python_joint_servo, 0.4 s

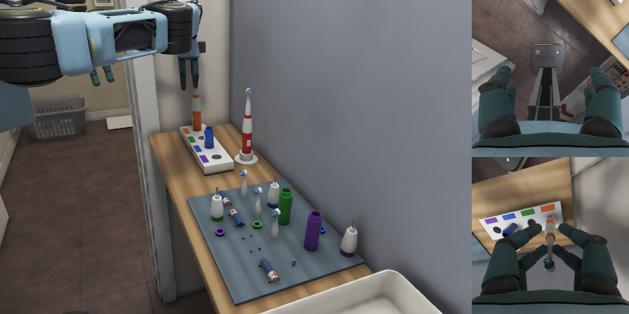R joints 89 9 -85 50 86 -94 -3, 598 -77 188, 0 0 -100, 72 69 0, 23, tips 19 -20 131, 19 20 132, -19 10 128, -19 -11 128. L joints 101 11 -79 115 -74 97 16, 285 -34 278, 0 0 -100, 0 -100 0, 112, tips 19 66 131, 19 -66 131, -19 -66 131, -19 66 131. Torso joints 765. Base. Camera -175 -763 494, 73 48 -48, 56 -83 2
right.servo_j([1.560, 0.161, -1.477, 0.875, 1.498, -1.636, -0.055])
right.gripper.move(0.023)
right.move_thumb(0.019, -0.020, 0.131)
right.move_index(0.019, 0.020, 0.132)
right.move_middle(-0.019, 0.010, 0.128)
right.move_ring(-0.019, -0.011, 0.128)
left.servo_j([1.767, 0.195, -1.371, 2.013, -1.294, 1.701, 0.285])
left.gripper.move(0.112)
left.move_thumb(0.019, 0.066, 0.131)
left.move_index(0.019, -0.066, 0.131)
left.move_middle(-0.019, -0.066, 0.131)
left.move_ring(-0.019, 0.066, 0.131)
torso.move(0.765)
base.move(0.000, 0.000, 0.000)

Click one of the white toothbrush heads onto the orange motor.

right.servo_j([1.562, 0.158, -1.465, 0.870, 1.493, -1.646, -0.057])
right.move_index(0.019, 0.020, 0.131)
right.move_middle(-0.019, -0.008, 0.119)
right.move_ring(-0.019, 0.007, 0.119)
left.servo_j([1.766, 0.194, -1.371, 2.014, -1.294, 1.700, 0.285])
